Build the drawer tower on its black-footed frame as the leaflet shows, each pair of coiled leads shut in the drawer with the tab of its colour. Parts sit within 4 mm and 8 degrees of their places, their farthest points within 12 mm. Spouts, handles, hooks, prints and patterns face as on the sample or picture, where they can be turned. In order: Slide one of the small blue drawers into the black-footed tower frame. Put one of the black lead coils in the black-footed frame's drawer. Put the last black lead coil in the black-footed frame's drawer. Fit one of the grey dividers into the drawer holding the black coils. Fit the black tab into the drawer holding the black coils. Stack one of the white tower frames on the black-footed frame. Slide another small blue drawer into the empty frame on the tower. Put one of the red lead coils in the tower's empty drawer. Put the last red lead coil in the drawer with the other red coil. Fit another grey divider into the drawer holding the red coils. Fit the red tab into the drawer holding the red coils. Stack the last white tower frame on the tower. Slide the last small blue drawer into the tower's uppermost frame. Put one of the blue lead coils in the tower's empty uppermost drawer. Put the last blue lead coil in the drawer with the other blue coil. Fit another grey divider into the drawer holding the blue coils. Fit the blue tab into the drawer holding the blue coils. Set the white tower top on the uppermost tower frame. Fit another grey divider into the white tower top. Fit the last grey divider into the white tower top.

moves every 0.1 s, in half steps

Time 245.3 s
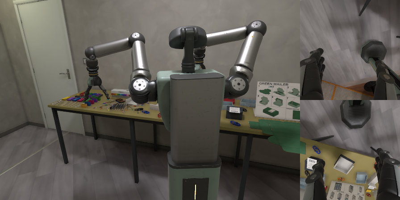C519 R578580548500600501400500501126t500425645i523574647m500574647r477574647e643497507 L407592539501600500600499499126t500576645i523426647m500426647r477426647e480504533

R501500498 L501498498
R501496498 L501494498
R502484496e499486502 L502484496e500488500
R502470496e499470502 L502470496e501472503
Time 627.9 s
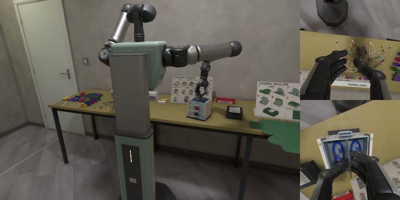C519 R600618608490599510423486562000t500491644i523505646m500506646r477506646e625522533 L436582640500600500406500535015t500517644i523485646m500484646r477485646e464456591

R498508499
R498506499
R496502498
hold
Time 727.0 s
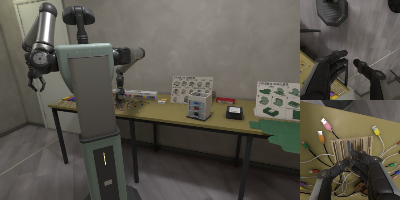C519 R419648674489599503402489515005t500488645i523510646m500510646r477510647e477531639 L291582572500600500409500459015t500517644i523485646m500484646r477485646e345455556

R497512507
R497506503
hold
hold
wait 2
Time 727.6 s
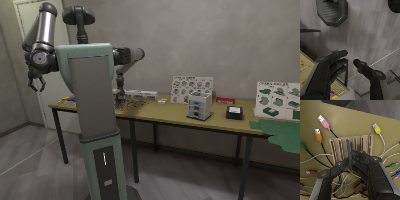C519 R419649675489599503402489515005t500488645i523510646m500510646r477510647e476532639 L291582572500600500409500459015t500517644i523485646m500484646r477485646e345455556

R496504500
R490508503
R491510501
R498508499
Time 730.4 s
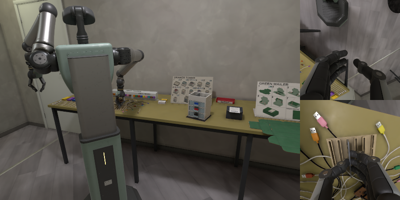C519 R419653676489599503402489515000t500492644i523507646m500506646r477506646e474535639 L291582572500600500409500459015t500517644i523485646m500484646r477485646e345455556

R499456497e504472502
R501456498
R499462497
R499476497
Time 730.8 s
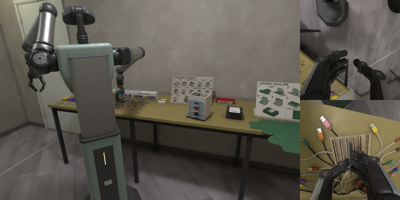C519 R419645676489599503402489515000t500492644i523507646m500506646r477506646e477529639 L291582572500600500409500459015t500517644i523485646m500484646r477485646e345455556

hold
R501496498
hold
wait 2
R500484496
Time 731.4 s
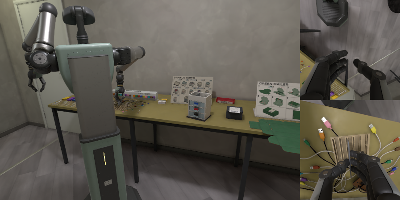C519 R419643676489599503402489515000t500492644i523507646m500506646r477506646e477529639 L291582572500600500409500459015t500517644i523485646m500484646r477485646e345455556

R502466494
R506442492
R508424486500498500500
R511412485e524454488
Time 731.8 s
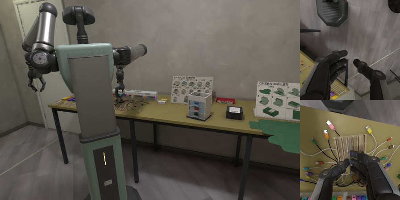C519 R420632674489599503402489515000t500492644i523507646m500506646r477506646e482523637 L291582572500600500409500459015t500517644i523485646m500484646r477485646e345455556

R511406485500498500500e528450485
R509406484500498500500e528456484
R509406484500498500500e527460483
R509410484500498500500e522464483
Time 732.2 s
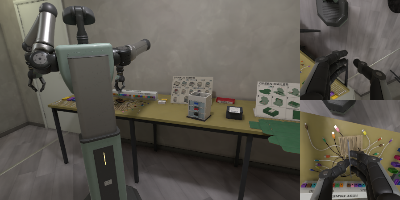C519 R422612671488599503402488513000t500492644i523507646m500506646r477506646e489513633 L291582572500600500409500459015t500517644i523485646m500484646r477485646e345455556

R507418488500498500500e519466484
R506438490
R503456493
R500480494
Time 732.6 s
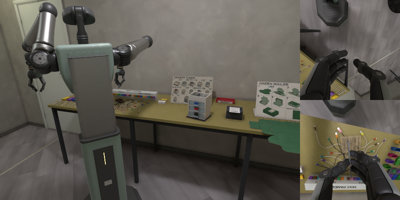C519 R424599669488599503402488512000t500492644i523507646m500506646r477506646e493507630 L291582572500600500409500459015t500517644i523485646m500484646r477485646e345455556

R499492497
hold
hold
hold
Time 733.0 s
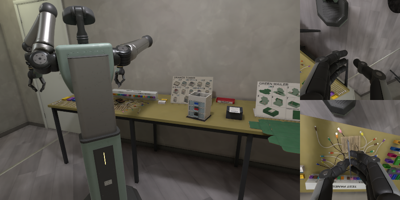C519 R424598669488599503401488512000t500492644i523507646m500506646r477506646e493507630 L291582572500600500409500459015t500517644i523485646m500484646r477485646e345455556

B498496497
B494489491
B489480485
B484472479
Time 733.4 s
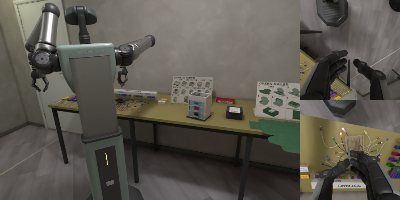C519 R434598668489599504402489515000t500492644i523507646m500506646r477506646e501507627 L298583575500600500408500462015t500517644i523485646m500484646r477485646e351455557

B479465473
R512500498501500503500 B475459468
B472454463
R502498496 B470450460
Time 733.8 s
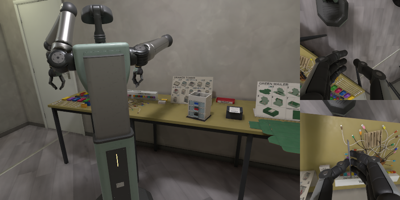C519 R472598661488599505404487525000t500492644i523507646m500506646r477506646e531507614 L328582582500600500404500471015t500517644i523485646m500484646r477485646e375455559

B467446457
B465444456
B464442453
B463440452
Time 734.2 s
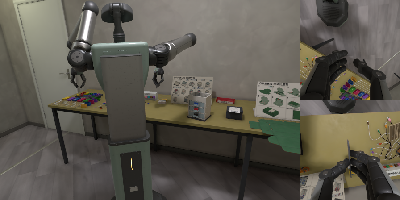C519 R520598646489599507408487538000t500492644i523507646m500506646r477506646e572507592 L366582588500600500401500485015t500517644i523485646m500484646r477485646e409455559

B463441453
Rt500524486 B464444454
B466446456
B469449459
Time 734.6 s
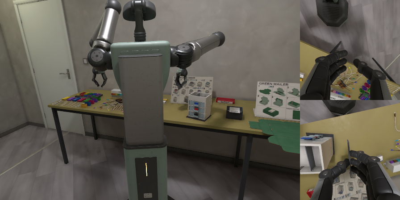C519 R566598624490599508414487550000t500492644i523507646m500506646r477506646e610507564 L405582588499600500400499498015t500517644i523485646m500484646r477485646e444455553

B472454464
B475459467
B480466473
B484472478
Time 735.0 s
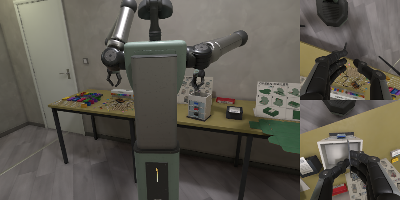C519 R595598606491599509420487558000t500492644i523507646m500506646r477506646e635507540 L432582584499600500400499507015t500517644i523485646m500484646r477485646e469455546

B489480484
B493488490
hold
hold
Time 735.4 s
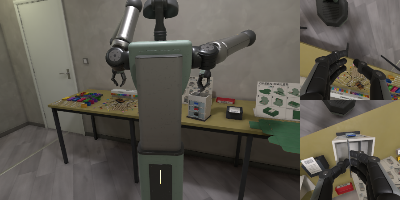C519 R602598601491599509421487560000t500492644i523507646m500506646r477506646e642507532 L438582584499600500400499510015t500517644i523485646m500484646r477485646e476455544

hold
hold
hold
hold
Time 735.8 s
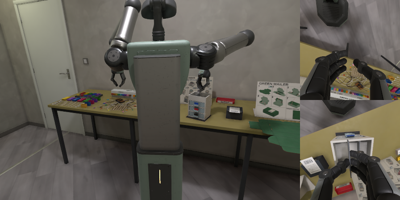C519 R601598601491599509421487560000t500492644i523507646m500506646r477506646e642507532 L438582584500600500400500510015t500517644i523485646m500484646r477485646e476455543

hold
hold
hold
R497504501
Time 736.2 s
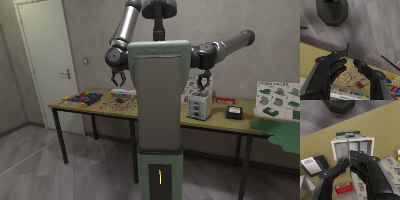C519 R602598601491599509421487560000t500492644i523507646m500506646r477506646e642507532 L438582584500600500400500510015t500517644i523485646m500484646r477485646e477455543

R502508501
R506514500
R507516503
R507518505
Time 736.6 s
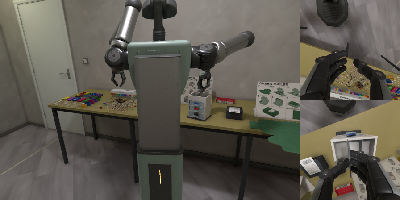C519 R603602602491599509421487560000t500492644i523507646m500506646r477506646e642509533 L438582584500600500400500510015t500517644i523485646m500484646r477485646e477455543

R504518506498500499500
R503516503
R501510503
R500504500
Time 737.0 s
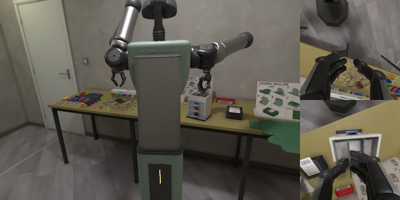C519 R604605604491599508421488560000t500492644i523507646m500506646r477506646e641510534 L438582584500600500400500510015t500517644i523485646m500484646r477485646e477455543

hold
R497498497i500486493r500485492
hold
hold
